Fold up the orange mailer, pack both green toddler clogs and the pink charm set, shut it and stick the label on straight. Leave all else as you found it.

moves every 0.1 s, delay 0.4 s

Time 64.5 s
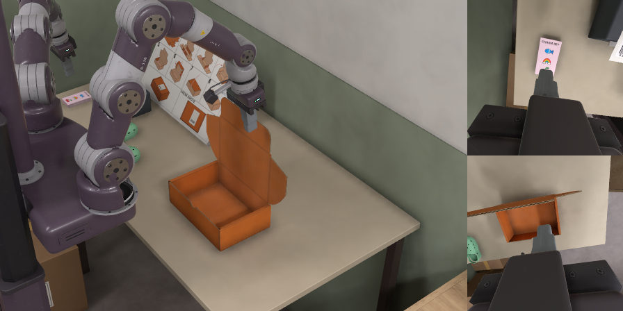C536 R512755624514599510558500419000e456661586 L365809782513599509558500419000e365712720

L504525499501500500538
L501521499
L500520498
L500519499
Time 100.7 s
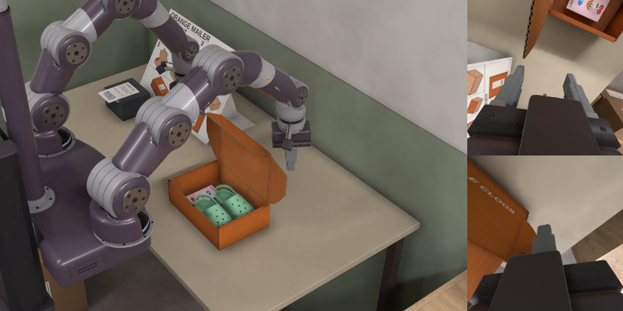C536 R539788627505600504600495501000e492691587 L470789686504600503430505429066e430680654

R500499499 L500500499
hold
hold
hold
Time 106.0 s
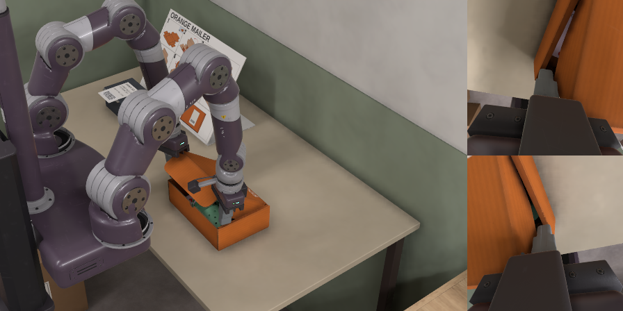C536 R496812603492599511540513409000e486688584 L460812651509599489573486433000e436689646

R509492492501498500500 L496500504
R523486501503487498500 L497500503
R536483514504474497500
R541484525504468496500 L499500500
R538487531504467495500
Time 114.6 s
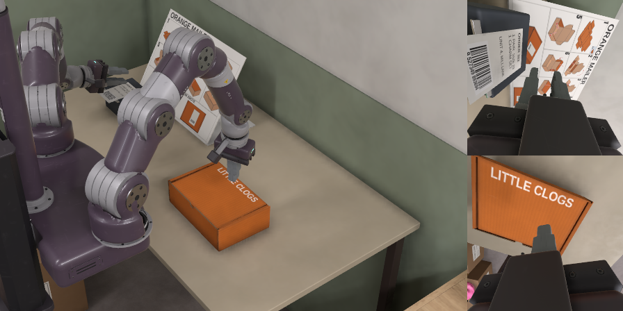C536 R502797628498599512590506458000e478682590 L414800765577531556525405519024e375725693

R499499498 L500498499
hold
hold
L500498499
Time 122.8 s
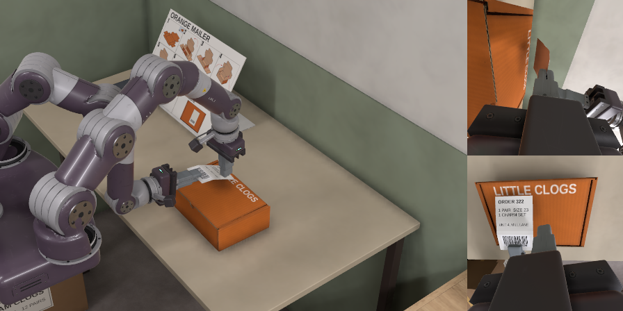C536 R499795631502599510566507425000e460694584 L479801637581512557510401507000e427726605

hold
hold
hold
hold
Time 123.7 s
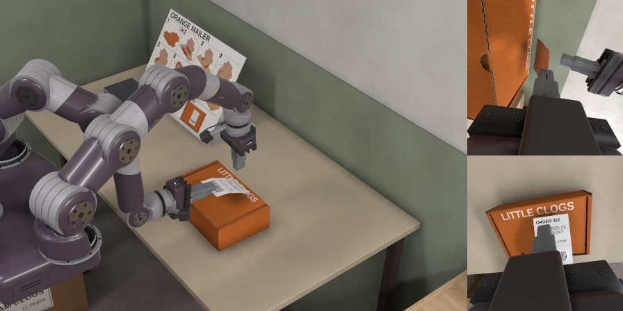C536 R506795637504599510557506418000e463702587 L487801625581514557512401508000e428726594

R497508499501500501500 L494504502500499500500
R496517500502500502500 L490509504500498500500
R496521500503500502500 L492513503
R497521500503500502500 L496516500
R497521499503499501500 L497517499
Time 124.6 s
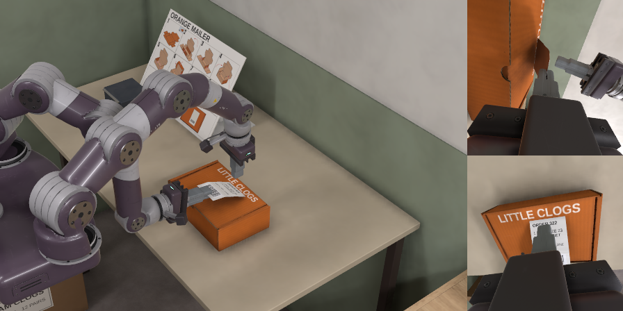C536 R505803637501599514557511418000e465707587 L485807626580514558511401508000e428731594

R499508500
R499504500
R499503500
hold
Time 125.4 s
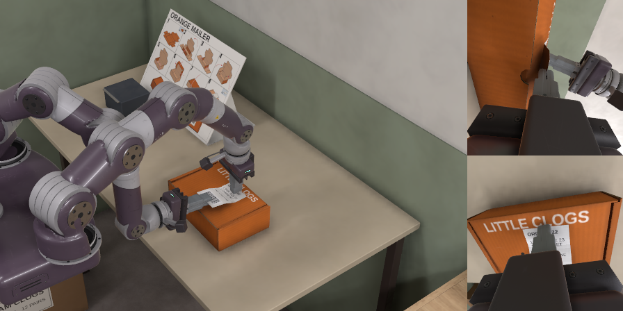C536 R504815637500599516557514419000e467714589 L484812626580514558511401508000e428735594

L475498483499509501500
L474503481499512502500
L480510486499513502500
L489520493499513503500
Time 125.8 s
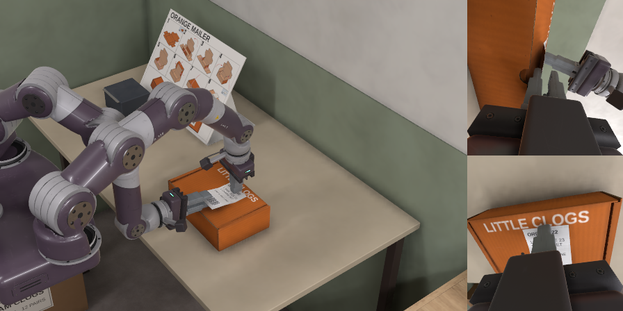C536 R504815637499599516557514419000e467714589 L484811626580514558512401508014e428735594

R498502498 L497525498499512504500
R492502494 L501518501499508502500
R486503490 L502509502
R481503487
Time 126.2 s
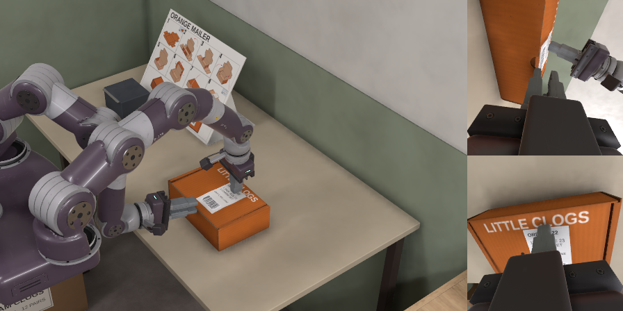C536 R504815637500599516557514419000e467714589 L475813619588517544515401508014e425734593

R481503486
R481504486
R480504486
R480503485
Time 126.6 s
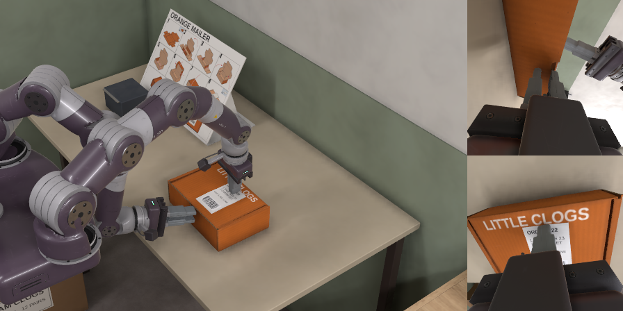C536 R502815636500599517557514419000e466712588 L475820619592520534519402507015e426740598

R479503485
R480503486
R482502487
R488494491
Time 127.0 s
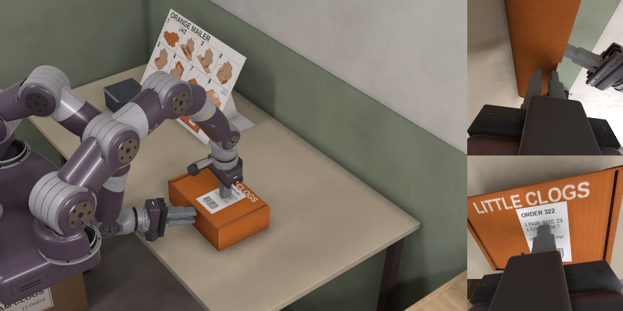C536 R496815631501598517557514419000e464706587 L475820619592520534519402507014e426740598

R494487496
R499487500
L499500500
hold
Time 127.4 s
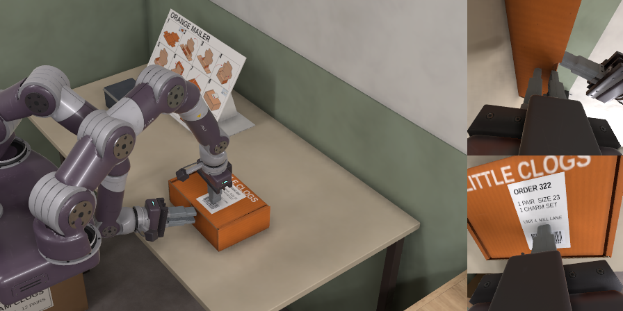C536 R489815626501599517557514419000e462702586 L475820619592520534519402507014e426740598

R499499500
R499496499500500500540 L497498500500501501540
R500479496498500499540 L485489503499503503540
R502462492497500498540 L474479507498504505540
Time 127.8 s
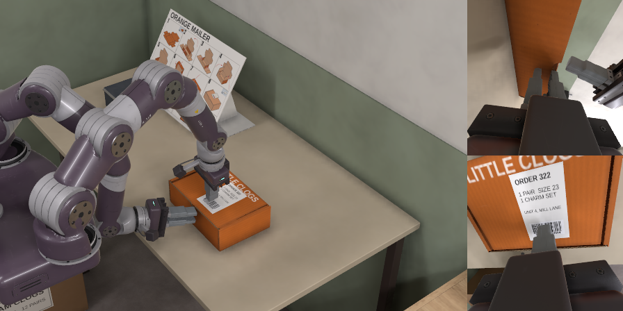C536 R488812625500599516557514419000e461699585 L475820619592520534519402507014e426740598

R506457483496500497531 L471474514498502506517
R512461473496500497500 L474473521498500507500
R517468466495500497500 L477473525498498507500
R520473463495500497500 L479474526498497507500
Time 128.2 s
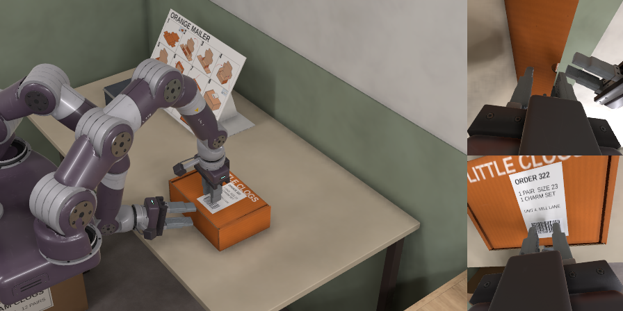C536 R488808625500599515557513419039e460696584 L473819620592523532521403507053e425737600

R520475462496500498500 L479474527498497507500
R519476464496500498500 L479474525498498507500
R511484476 L486483516498499504500
R503493491498500499500
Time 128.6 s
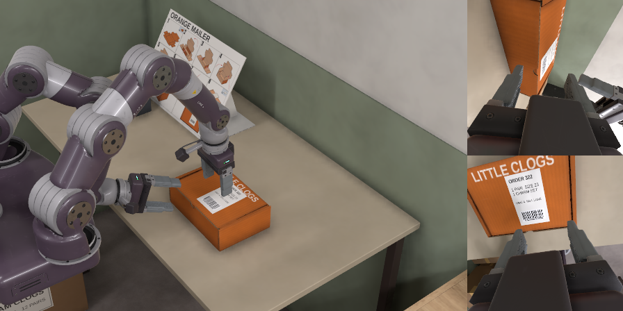C536 R493792615504599510557506418070e457684575 L461808628589533530532406510070e423721610

hold
R500500500 L500499500
hold
hold
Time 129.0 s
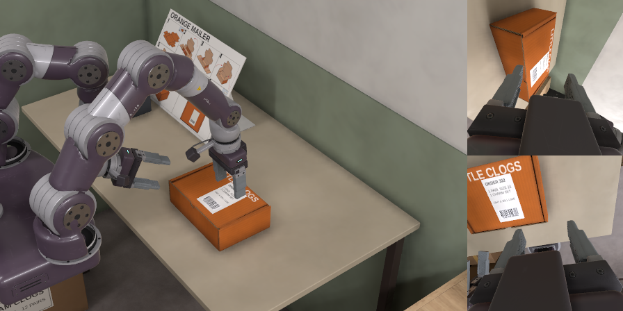C536 R500783601507600506557501418070e457678567 L454799637585542531540409514070e417707621

L498499499
R498499499 L498499498
hold
R499499499
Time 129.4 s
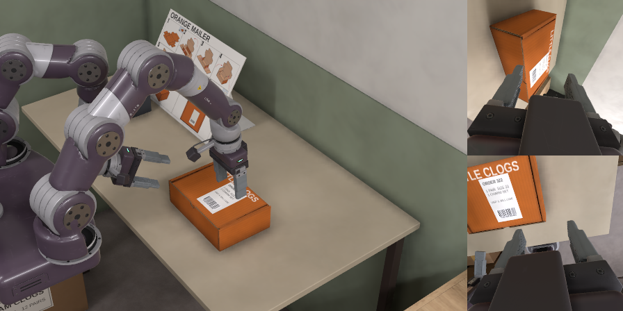C536 R501783601507600505557500418070e457678567 L454799637585542531540409515070e417707622

L499499500
hold
hold
hold
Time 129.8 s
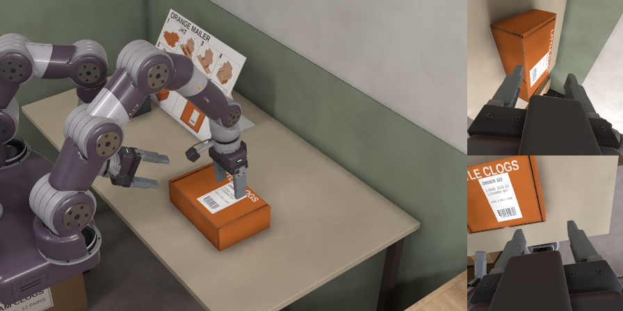C536 R500783601507600505557500418070e457678567 L454798637585542531540409515070e417707621

hold
hold
hold
hold
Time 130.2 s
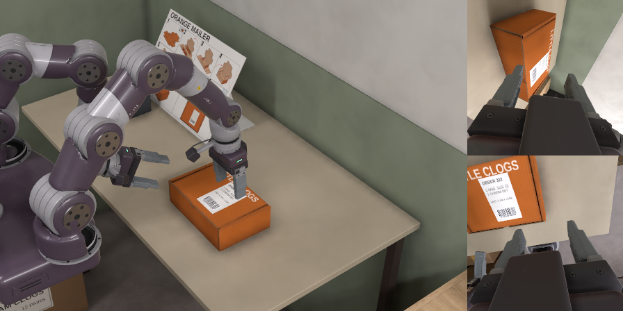C536 R500783601507600505557500418070e457677567 L454798637585542531540409515070e417706621

hold
hold
hold
hold
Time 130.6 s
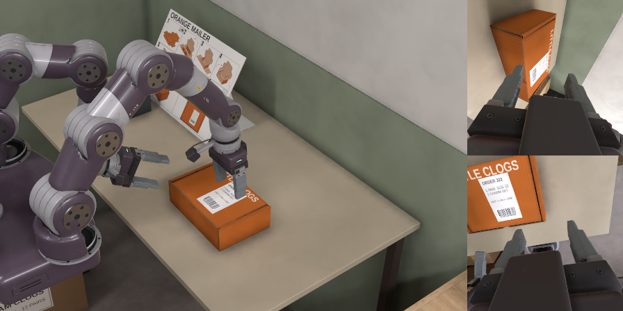C536 R500783601507600505557500418070e457677567 L454798637585542531540409515070e417706621

done
